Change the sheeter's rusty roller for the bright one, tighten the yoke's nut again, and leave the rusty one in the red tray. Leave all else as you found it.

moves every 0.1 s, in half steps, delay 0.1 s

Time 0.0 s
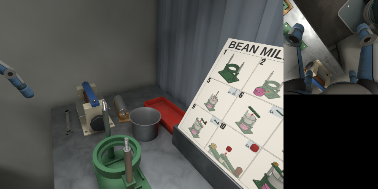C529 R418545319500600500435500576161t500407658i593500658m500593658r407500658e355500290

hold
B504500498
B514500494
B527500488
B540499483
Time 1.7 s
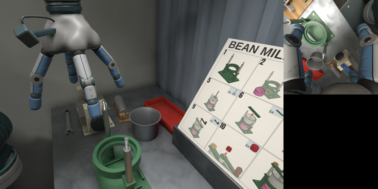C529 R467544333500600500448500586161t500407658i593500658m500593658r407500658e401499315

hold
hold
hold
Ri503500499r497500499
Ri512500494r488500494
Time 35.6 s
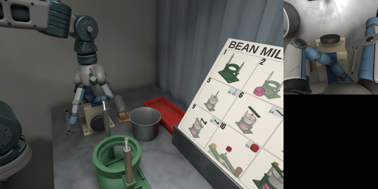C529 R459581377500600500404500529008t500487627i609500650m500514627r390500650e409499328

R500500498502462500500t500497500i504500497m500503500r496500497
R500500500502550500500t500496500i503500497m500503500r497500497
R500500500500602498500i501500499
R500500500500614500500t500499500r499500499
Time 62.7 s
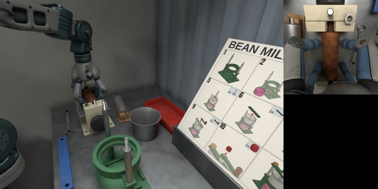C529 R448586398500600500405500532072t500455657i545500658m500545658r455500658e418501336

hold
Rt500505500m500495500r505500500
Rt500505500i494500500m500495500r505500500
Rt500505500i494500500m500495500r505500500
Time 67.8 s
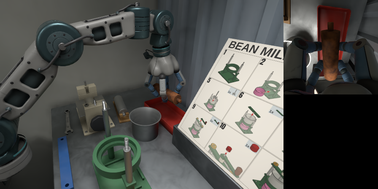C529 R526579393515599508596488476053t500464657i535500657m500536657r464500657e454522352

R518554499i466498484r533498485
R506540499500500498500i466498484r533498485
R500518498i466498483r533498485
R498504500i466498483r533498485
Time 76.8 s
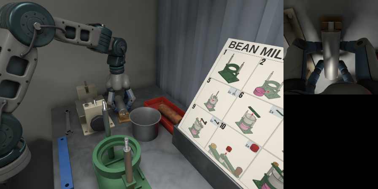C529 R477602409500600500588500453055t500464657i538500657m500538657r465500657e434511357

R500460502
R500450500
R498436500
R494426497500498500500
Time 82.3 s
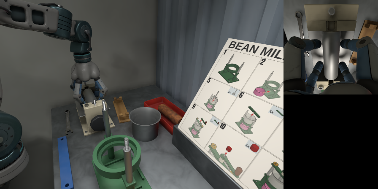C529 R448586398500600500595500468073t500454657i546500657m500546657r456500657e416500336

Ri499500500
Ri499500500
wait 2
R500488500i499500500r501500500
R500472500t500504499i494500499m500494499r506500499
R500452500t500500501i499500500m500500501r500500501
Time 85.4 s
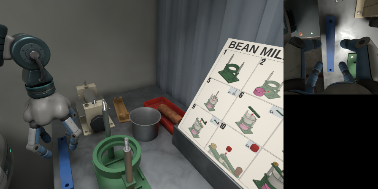C529 R441589340500600500595500468069t500456658i544500658m500544657r456500658e391502292

R498544502i496500499m500497500r504500499e519490509
R498548500t500501500i499500500r501500500e522490514
R500544500e522492514
R500536500i501500500
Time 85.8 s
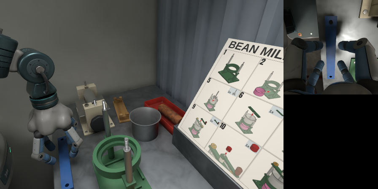C529 R440597340500600500595500468059t500461657i538500657m500539657r461500657e396500294

R500524500
R500512500
hold
hold
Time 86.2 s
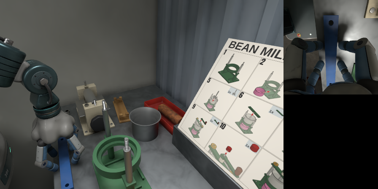C529 R440603340500600500595500468059t500461657i539500658m500539657r461500658e398499296

Rt500505500i495500500m500495500r505500500
hold
Rt500505500i495500500r506500500
Rt500505500i495500500m500495500r506500500
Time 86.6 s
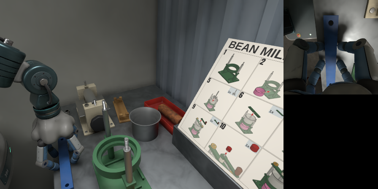C529 R440603340500600500595500468051t500466657i535500658m500535657r465500658e398499296

Rt500505500i495500500r505500500
Rt500505500i495500500m500495500r506500500
Rt500501499i498500499m500499499r502500499
Rt500508497i487500495m500488496r513500495
R500500500t500515493i476500489m500477490r524500489
Rt500520490i470500484m500470485r530500484
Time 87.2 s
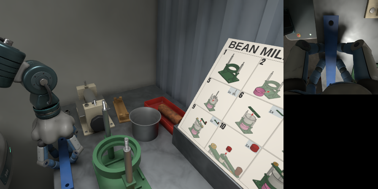C529 R440603340500600500595500468041t500471657i531500657m500531657r471500657e398499296

Rt500518491i471500485
Rr528500485
hold
Rt500517493
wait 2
R500486500
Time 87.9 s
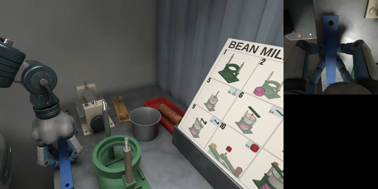C529 R440603340500600500595500468039t500472656i529500657m500529657r472500657e398499296

R500470500
R500452500e487498478
R501438504
R502424516
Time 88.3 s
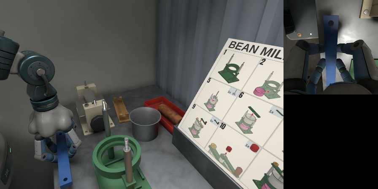C529 R440596340500600500595500468039t500472656i529500657m500529657r472500657e396499293

R504420539
R506428564
R510442582
R510454595
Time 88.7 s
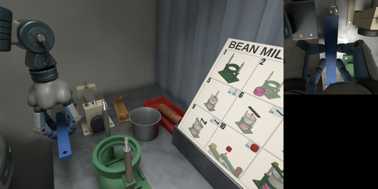C529 R441580349500600500595500468039t500472656i529500657m500529657r472500657e397499293

R511460601
R509462601
R511464601
R511464599
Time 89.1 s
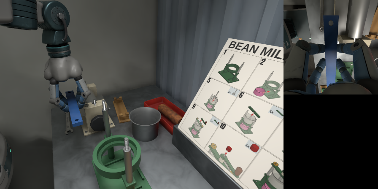C529 R443572370500600500595500468039t500472656i529500657m500529657r472500657e406499306

R509464599
R509466599
R510474595
R508500578
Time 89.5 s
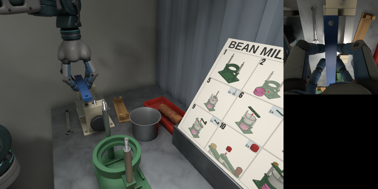C529 R446564391500600500595500468039t500472656i529500657m500529657r472500657e413499324

R504526555
R502536529
R500534510
R500520500
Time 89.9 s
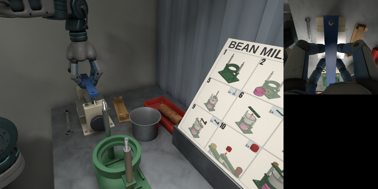C529 R447569401500600500595500468039t500472656i529500657m500529657r472500657e417501336

R500506498
hold
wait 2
R498502500
R498504500
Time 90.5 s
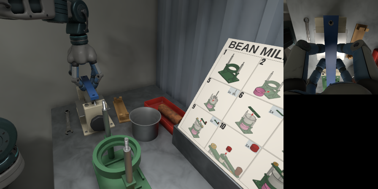C529 R447571401500600500595500468039t500472656i529500657m500529657r472500657e417501336

R498506500
R500508500
R500510500
R500510500
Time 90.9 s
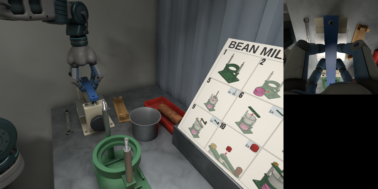C529 R446573401500600500595500468039t500472656i529500657m500529657r472500657e417501336

R500508500
R500508500
R500508500t500516493m501472485
R500510500
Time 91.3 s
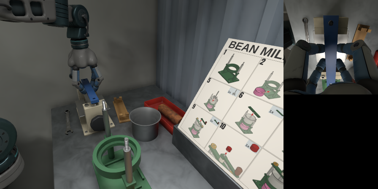C529 R447575401500600500595500468039t500472656i529500657m500529657r472500657e417501336

R500510498
R500510498
R500508500m501472485r527501486
R500508500m501472485
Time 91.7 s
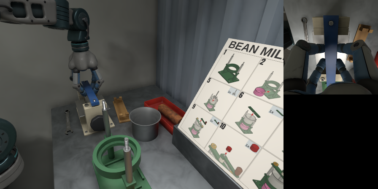C529 R447577401500600500595500468039t500472656i529500657m500529657r472500657e417502336

R500508500m501472485r527501486
R500506500m501472485r527501486
Rm501472485r527501486
Rm501472485
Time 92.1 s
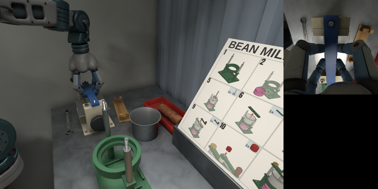C529 R447579401500600500595500468039t500472656i529500657m500529656r472500657e417502336

Rm501472485
Rm501472485
R500498500m501472485
Rm501472485
R500500500m501472485
Rm501472485
Rt500514494i476500488m501476488r524500488
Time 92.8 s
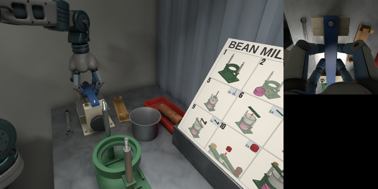C529 R447579401500600500595500468039t500471656i530500657m500530656r472500657e417502337

Rt500506498i489500496m501489496r510500496
Rt500499500i501500500m500501500r499500500
Rt500497500i503500500m500503500r497500500
Rt500496500i504500500m500504500r496500500
Rt500491500i508500500m500508500r491500500
Rt500490500i509500500m500509500r490500500
Rt500494500i506500500m500506500r493500500
Rt500498501i502500501m500502501r497500501
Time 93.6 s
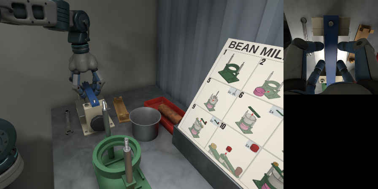C529 R447579401500600500595500468057t500462657i538500657m500538657r463500657e417502336

R500496500
R500488500i499500500r501500500
R500476500
R500466500
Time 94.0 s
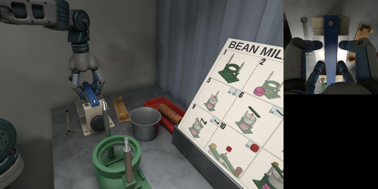C529 R447578401500600500595500468062t500460657i540500658m500540658r460500658e417502336

R500466500
R500472500
R500482500
hold
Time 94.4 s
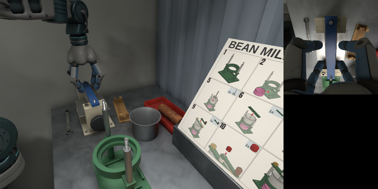C529 R447571401500600500595500468061t500460658i539500657m500540658r461500657e417501336

hold
hold
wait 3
R500502502
hold
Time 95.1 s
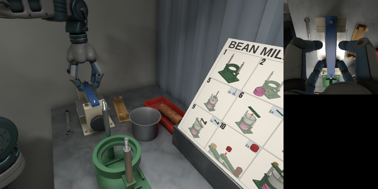C529 R447570401500600500595500468061t500460658i539500657m500540658r461500657e417501336

R500500500
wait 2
Rt500499500i503500501m500501500r497500501
Rt500488503i521500504m500512503r479500504
Rt500472504i552500500m500530504r449500500
Rt500460502i565500490m500545501r435500490
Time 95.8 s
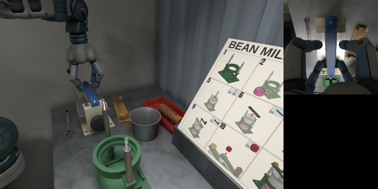C529 R447570401500600500595500468067t500457658i544500659m500542658r456500659e417501336

Rt500463498i556500484m500542497r444500484
Ri540500480r460500480
Rt500487497i521500487r480500487
Rt500494498i512500490r488500490
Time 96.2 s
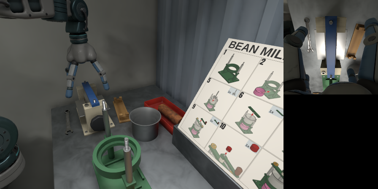C529 R447570401500600500595500468157t500413659i612500648m500589659r388500648e417501336

hold
R500500498500496500500t500508499m500492499
R501500496500488500500t500512500i501500499m500489500
R501500492500480500500t500511500m500489500
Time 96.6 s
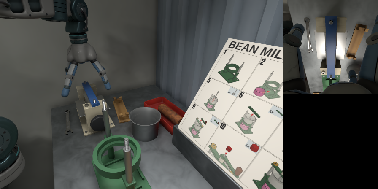C529 R447570401500600500595500469161t500409658i624500638m500591658r376500638e417501336

R502502490500474500500t500511500m500489500
R502502488500470500500t500511500m500489500
R502500488500468500500t500511500m500490500
R502500488500468500500t500511500m500490500
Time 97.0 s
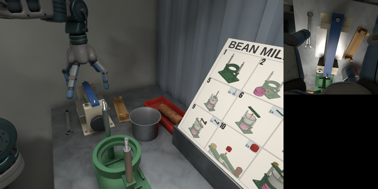C529 R447570399500600500599500487133t500425658i624500638m500576658r376500638e416501334

R504500488500470500500t500511500m500490500
R504502488500470500500t500511500m500490500
R502502488500470500500t500511500m500490500
R502500488500470500500t500511500m500489500
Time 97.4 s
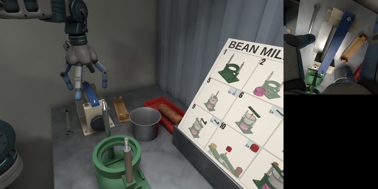C529 R448571397500600500599500510107t500439658i624500638m500565658r376500638e416501332

R502500488498470500500t500512500m500489500
R502500488498470500500t500512491m500488500
R502500488500470500500t500513480m500488493
R502500488500470500500t500513472m500487483
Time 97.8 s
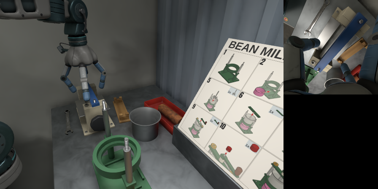C529 R448571394500600500595500532079t500454656i624500638m500552658r376500638e416500330

R502502488500470500500t500511479m500489479
R502502488500470500500t500504490m500488476
R504502488500470500500t500500499m500492486
R504500488500470500500t500502498i499500501m500496497r502500502
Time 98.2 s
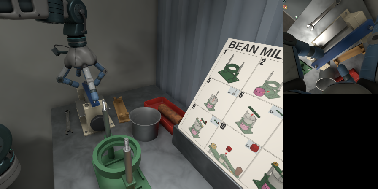C529 R448571392500600500585500553049t500469629i624500638m500536637r376500638e415500328

R502500488500470500500t500502499i500500499m500501497r500500501
R502500488500470500500t500501498i499500500m500499496
R504500488500470500500t500503497i495500504m500494491r505500504
R504502488500470500500t500501500i501500500m500501501r500500499
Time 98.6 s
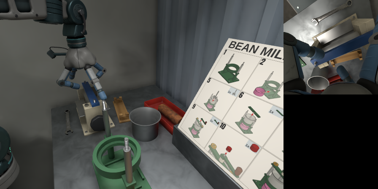C529 R449571389500600500571500571044t500470628i623500638m500533630r376500638e415500326

R502502488500470500500t500501500i501500500m500499500r499500499
R502500488498470500500t500499500i503500498m500501501
R502500488498468500500
R502500490500470500500
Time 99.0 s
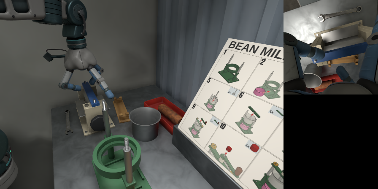C529 R450571387500600500553500585042t500470628i624500639m500531628r376500638e414500324

R502502488500470500500
R502502488500470500500
R502500488500470500500
R502500488500470500500
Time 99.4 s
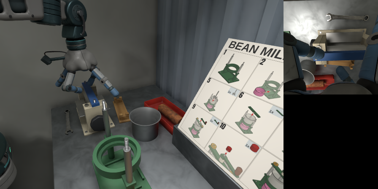C529 R450572384500600500532500595042t500469628i624500638m500530628r376500638e414500322

R502500488500470500500
R504500488500470500500
R504500488500470500500
R502502488500470500500
